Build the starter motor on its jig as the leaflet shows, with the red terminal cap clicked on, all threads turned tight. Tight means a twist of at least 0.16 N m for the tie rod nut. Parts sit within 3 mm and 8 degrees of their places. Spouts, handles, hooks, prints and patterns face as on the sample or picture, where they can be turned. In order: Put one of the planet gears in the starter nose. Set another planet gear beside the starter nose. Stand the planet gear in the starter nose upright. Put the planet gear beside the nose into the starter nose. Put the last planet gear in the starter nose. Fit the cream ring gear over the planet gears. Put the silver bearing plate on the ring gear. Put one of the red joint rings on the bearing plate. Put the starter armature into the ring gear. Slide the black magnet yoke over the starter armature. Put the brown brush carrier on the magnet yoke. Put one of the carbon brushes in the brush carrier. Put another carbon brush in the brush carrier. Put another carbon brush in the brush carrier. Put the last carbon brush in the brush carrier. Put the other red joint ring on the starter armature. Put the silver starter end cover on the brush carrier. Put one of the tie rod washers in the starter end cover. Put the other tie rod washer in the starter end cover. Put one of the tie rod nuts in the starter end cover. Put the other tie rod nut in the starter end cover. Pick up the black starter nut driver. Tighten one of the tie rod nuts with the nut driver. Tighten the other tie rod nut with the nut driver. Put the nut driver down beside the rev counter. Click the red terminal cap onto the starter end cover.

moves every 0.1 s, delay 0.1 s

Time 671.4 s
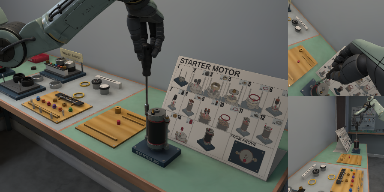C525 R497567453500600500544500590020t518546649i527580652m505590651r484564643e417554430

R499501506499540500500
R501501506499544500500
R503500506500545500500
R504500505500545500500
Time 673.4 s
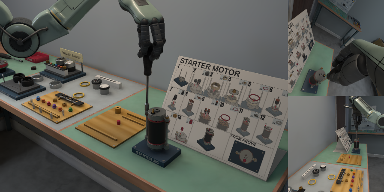C525 R502567457501600500559500419027t517540650i527582652m505590650r484564643e411556458

Rt500497500i500503500m500499500
Rt500500499
Rt500503499i500501499
Rt500503499i500500499
Ri500499499
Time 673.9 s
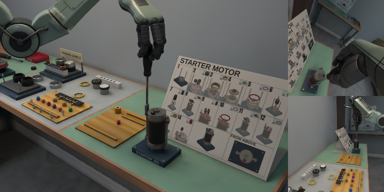C525 R502567457501600500559500419030t517539649i527585651m505590650r484564643e411556458

Rt500502500i500497499
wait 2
R498500500500490500500
R497500501500479501500
R495500500500468500500
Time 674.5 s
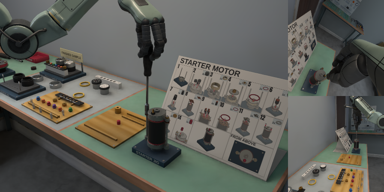C525 R502567458500600500571500429026t517541649i527582650m505590650r484564643e409559456

R494499500501459500500
R494500498501455500500
R494500497500455500500
R495501497500455500500
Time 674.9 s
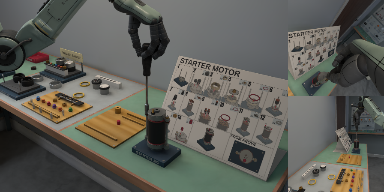C525 R499567457499600500598501478026t517541649i527582650m505590650r484564643e404563449

R496500496501455500500
R496500495502455500500
R496500494501455500500
R498500494501455500500
